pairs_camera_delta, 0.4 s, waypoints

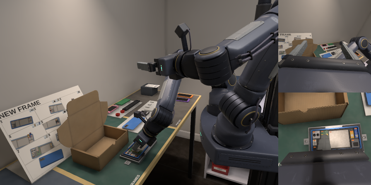R -18 251 860, -48 69 54, 49 -30 82, 0. L 56 -101 608, -48 -19 86, 86 -29 42, 110. Camera 549, -4 -95 -32

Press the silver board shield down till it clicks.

R: position x=+0 y=-18 z=+3 rotation rx=-0.1 ry=+0.1 rz=-0.2 grip=+40 | L: position x=+0 y=+0 z=+0 rotation rx=+0.0 ry=+0.0 rz=+0.1
